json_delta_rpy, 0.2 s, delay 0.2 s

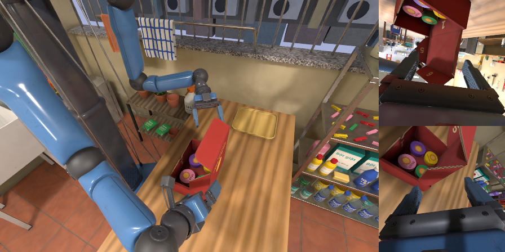R 558 -183 1084, 7 80 -60, 67 40 62, 94. L 477 108 1081, 49 -75 -44, 84 55 -1, 94. Base. Camera 631 -379 1574, -32 63 -71, 91 41 -5

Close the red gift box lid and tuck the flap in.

{"right": {"position": {"x": 0.1, "y": 2.3, "z": 0.0}}, "left": {"position": {"x": 0.1, "y": -1.8, "z": -0.1}}}
